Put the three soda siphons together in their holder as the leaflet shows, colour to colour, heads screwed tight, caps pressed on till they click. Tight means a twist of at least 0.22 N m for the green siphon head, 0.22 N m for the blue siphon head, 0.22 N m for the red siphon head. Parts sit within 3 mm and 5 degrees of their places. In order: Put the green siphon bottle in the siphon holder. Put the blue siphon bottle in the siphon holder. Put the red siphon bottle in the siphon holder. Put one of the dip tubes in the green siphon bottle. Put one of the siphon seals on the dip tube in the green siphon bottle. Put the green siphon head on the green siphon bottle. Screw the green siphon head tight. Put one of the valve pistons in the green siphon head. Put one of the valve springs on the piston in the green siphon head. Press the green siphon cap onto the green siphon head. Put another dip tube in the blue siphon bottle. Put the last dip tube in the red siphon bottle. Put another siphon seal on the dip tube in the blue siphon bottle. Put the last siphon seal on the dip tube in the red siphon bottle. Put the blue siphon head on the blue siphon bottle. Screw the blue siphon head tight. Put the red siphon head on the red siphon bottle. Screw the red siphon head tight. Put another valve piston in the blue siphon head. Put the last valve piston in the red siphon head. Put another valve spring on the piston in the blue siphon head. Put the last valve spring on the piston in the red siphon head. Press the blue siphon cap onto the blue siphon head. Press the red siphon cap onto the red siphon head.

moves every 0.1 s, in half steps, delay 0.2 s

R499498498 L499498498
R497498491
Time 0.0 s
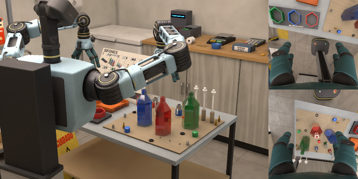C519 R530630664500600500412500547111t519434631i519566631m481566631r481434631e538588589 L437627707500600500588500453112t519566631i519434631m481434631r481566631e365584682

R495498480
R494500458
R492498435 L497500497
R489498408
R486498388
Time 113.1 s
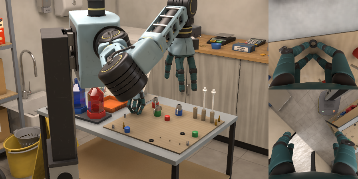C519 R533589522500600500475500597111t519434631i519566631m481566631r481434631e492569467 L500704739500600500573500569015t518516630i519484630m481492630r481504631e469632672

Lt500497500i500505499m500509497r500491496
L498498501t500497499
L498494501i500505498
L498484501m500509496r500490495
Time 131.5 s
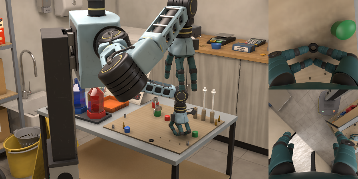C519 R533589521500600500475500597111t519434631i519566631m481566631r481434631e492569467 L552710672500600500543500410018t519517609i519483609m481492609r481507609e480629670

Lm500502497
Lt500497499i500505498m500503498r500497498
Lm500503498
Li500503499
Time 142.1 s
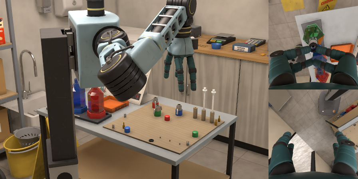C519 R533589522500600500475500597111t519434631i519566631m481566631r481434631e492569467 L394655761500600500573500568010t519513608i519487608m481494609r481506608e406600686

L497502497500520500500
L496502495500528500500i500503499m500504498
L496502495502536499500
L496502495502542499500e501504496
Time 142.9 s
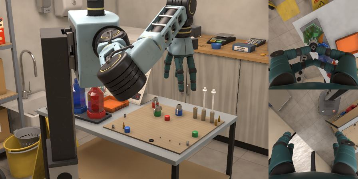C519 R533589522500600500475500597111t519434631i519566631m481566631r481434631e492568467 L393656760500600500592500539009t519513608i519488608m481494609r481506609e406600685

L495504498500534500500
L496502499501528502500e502504499
L497502499500520500500
L499500498500514500500e507512502
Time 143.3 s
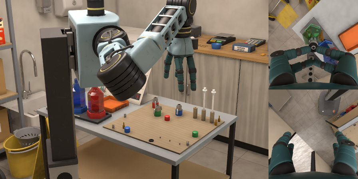C519 R533589522500600500475500597111t519434631i519566631m481566631r481434631e492568467 L392656760500600500598500519009t519513608i519487608m481494609r481506609e405599685

hold
hold
hold
hold
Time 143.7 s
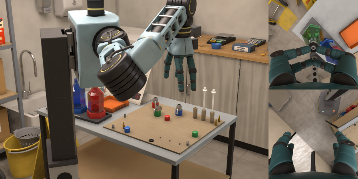C519 R533589522500600500475500597111t519434631i519566631m481566631r481434631e492569467 L392657760500600500599500513010t519513608i519487609m481494609r481506609e406601685

Lt500499500i500502499m500502499r500498499
Lt500499500i500500499m500500501r500500501
Lt500502500i500498500m500498500r500502500
Lt500510500i500490500m500486499r500514499
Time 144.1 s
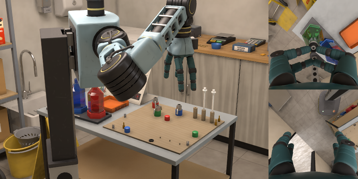C519 R533589522500600500475500597111t519434631i519566631m481566631r481434631e492569467 L392657760500600500599500513009t519513608i519488608m481493609r481506609e406601685

Li500490501m500484499r500516499
hold
hold
Lt500501501i500498500r500503500
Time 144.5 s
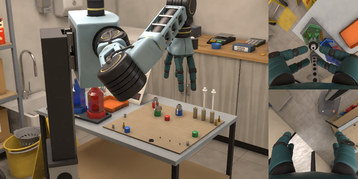C519 R533589522500600500475500597111t519434631i519566631m481566631r481434631e492569467 L392657760500600500599500513025t519521608i519480609m481481609r481518609e406601685

L500496500
L500488500
L500478500
L502470499
L502468499
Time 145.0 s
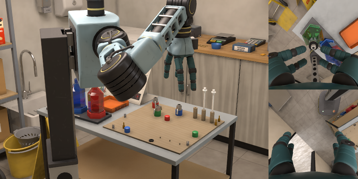C519 R533589522500600500475500597111t519434631i519566631m481566631r481434631e492569467 L391656760500600500599500513030t519523609i519477609m481477609r481523609e406600685

L501470497
L499476498
hold
hold
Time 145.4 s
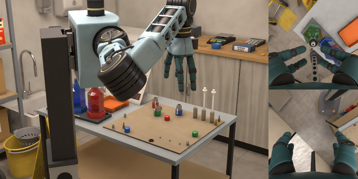C519 R533589522500600500475500597111t519434631i519566631m481566631r481434631e492569467 L392651760500600500599500513030t519523609i519477609m481477609r481523609e405599685

hold
L502500499
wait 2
Lt500505507i500495507m500495507r500505507
Lt500518517i500482518m500482518r500519518
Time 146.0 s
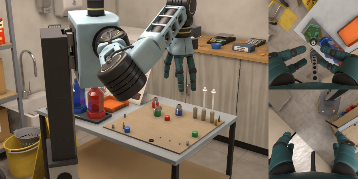C519 R533589522500600500475500597111t519434631i519566631m481566631r481434631e492569467 L392650760500600500599500513030t519523609i519477609m481477609r481523609e405599685

Lt500531520i500467521m500467521r500534521
Lt500534514i500467516m500467516r500534516
Lt500523506i500473506m500473506r500527506
Lt500512501i500485501m500485501
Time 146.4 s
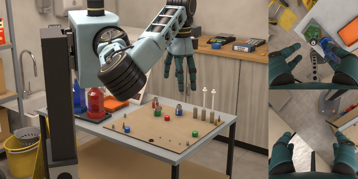C519 R533589522500600500475500597111t519434631i519566631m481566631r481434631e492569467 L392650760500600500599500513087t519553630i519449630m481449630r481551630e405599685

Lt500505500
hold
L502498499500502500500t500495500i500506500m500506500r500493500
L508492499500506500500t500489500i500512500m500512500r500487501
L519488500500514500500t500489499i500512500m500512500r500488500
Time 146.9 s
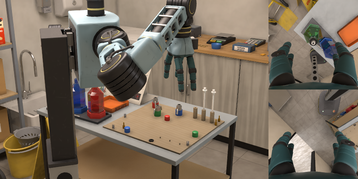C519 R533589522500600500475500597111t519434631i519566631m481566631r481434631e492569467 L392650760500600500599500513112t519566631i519434631m481434631r481566631e405599685

L540482501500528500500t500490500i500511500m500511500r500489500
L562482502500542500500t500489500i500511500m500511500r500489500
L584486503500558500500t500488500i500511500m500511500r500489500
L601496503500568500500t500489500i500511500m500511500r500489500
